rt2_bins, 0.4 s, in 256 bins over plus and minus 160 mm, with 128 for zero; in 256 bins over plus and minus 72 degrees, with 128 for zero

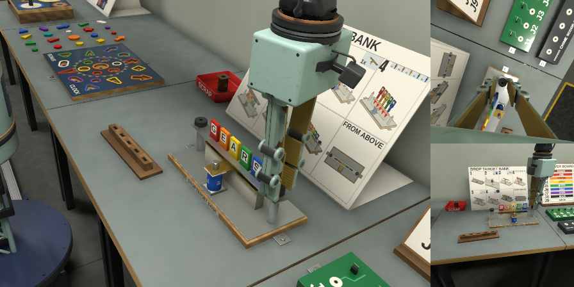R 457 -827 106, 0 0 -100, -96 -27 0, 32. Base. Camera 81 -1218 506, 45 71 -54, 86 -51 6

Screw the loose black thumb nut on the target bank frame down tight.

0 128 128 128 128 128 128 254 128 128 128
